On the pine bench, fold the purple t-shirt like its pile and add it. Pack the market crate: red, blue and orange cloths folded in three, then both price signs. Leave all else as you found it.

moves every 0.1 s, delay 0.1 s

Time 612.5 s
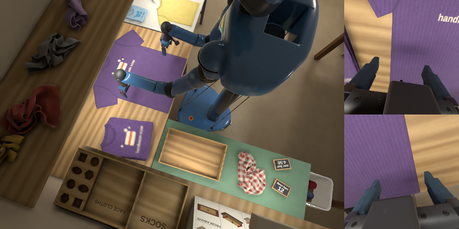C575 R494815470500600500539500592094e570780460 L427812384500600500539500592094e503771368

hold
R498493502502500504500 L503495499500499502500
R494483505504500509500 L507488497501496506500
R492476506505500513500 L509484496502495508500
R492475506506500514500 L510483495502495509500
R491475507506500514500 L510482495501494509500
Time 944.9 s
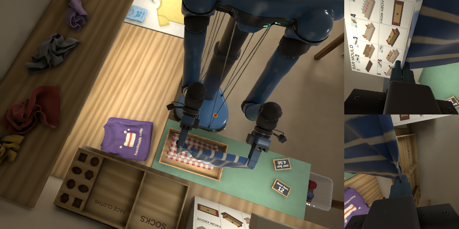C575 R512698275474544414487410458003e529746358 L583698253474543414513590541007e612746332

hold
hold
hold
hold
hold
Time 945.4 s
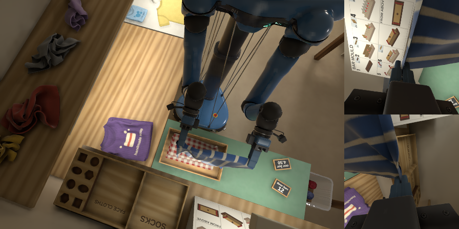C575 R512698275474544414487410458003e529746358 L583698253474543414513590541007e612746332

hold
R491501503 L492500502
R483502505501500500500 L485501504501500500500
R481503504 L483502504
R482505503501500499500 L485504503502500500500
R487508501 L489505501
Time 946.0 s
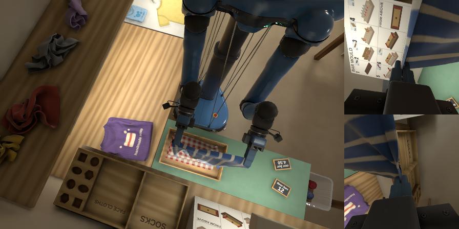C575 R506700276474545414487411457003e524746359 L577699255474544414513590543007e608746333

R493509500502500500500 L493506499502500499500
R496512499502500500500 L497510498502500499500
R497516498502500499500 L497513498502500500500
R496519498502500499500 L496516498502500500500
R496519497502500499500 L496516497502500499500
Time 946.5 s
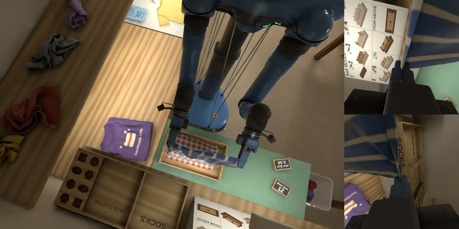C575 R502707275475548416486412454003e523749363 L574705254474548416514588546007e608747336

R496517496502500499500 L497515496502500499500
R497516495502500500500 L497514495
R497515493 L497514493501500500500
R498514491501500500500 L498513492501500500500
R497513490 L498513490501500500500
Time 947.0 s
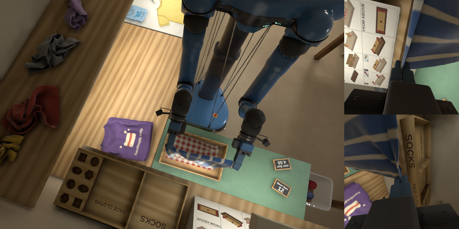C575 R500716272475551418486414451003e523751367 L572713251475551418515586549007e610749338

R496513490501500499500 L497513489501500499500
R496512488501500499500 L497513488502500499500
R497511488501500500500 L497512488
R498506493 L498507492
R500502498
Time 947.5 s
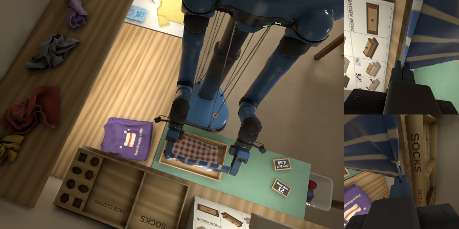C575 R498723266476553419485415449003e523751367 L570720244476553419515585551007e610749338

L501499501
hold
hold
hold
R499499500
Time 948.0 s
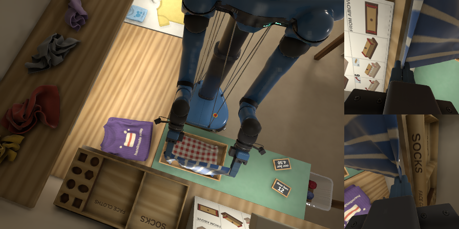C575 R499723266476553419485415450003e523751367 L570720244475553419515585551007e610749338

L499499499
R499499501
hold
hold
R500500500
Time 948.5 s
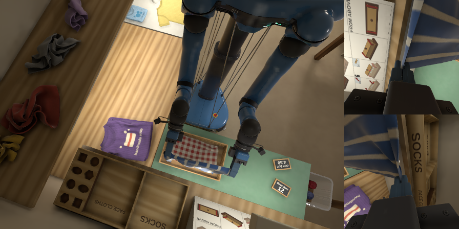C575 R498723266476553419485415449003e522751367 L570720244475553419515585551007e610749337

hold
hold
hold
hold
hold
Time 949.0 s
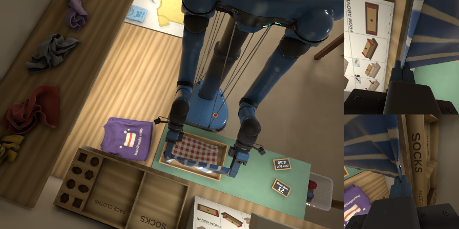C575 R498723266476553419485415449003e522751367 L570720244475553419515585551007e610749337

hold
hold
hold
hold
hold
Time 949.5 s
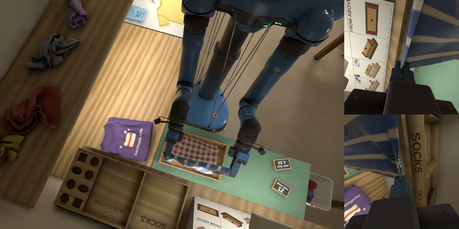C575 R498723266476553419485415449003e522751367 L570720244475553419515585551007e610749337

hold
hold
hold
hold
hold
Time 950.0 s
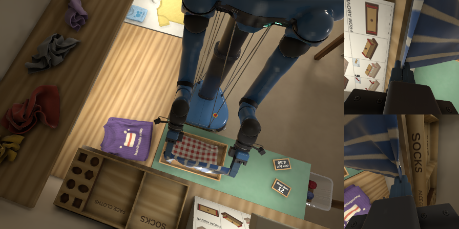C575 R498723266476553419485415449003e522751367 L570720244475553419515585551007e610749337

hold
hold
hold
hold
hold
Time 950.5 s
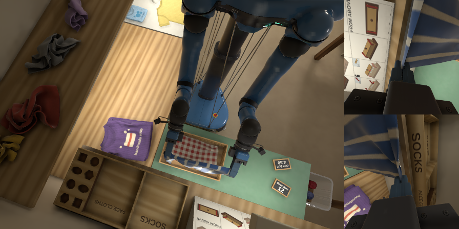C575 R498723266476553419485415449003e522751367 L570720244475553419515585551007e610749337

hold
hold
hold
hold
hold
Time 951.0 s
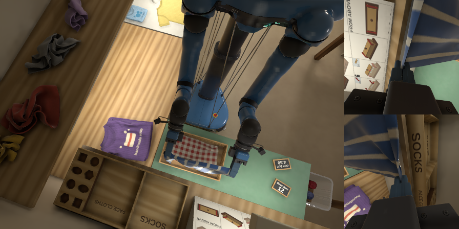C575 R498723266476553419485415449003e522751367 L570720244475553419515585551007e610749337

hold
hold
hold
hold
hold
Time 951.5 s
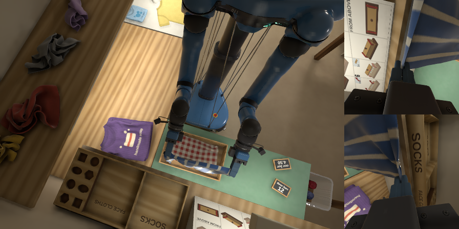C575 R498723266476553419485415449003e522751367 L570720244475553419515585551007e610749337

hold
hold
hold
hold
hold
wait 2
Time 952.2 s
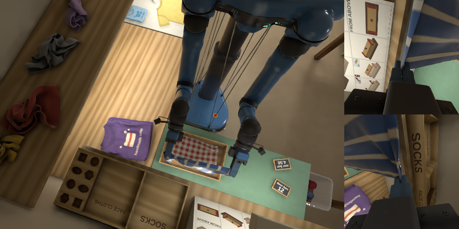C575 R498723266476553419485415449003e522751367 L570720244475553419515585551007e610749337

hold
hold
hold
hold
hold
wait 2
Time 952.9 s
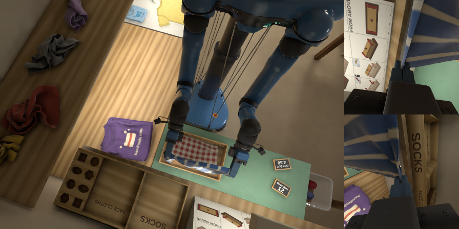C575 R498723266476553419485415449003e522751367 L570720244475553419515585551007e610749337

hold
hold
hold
hold
hold
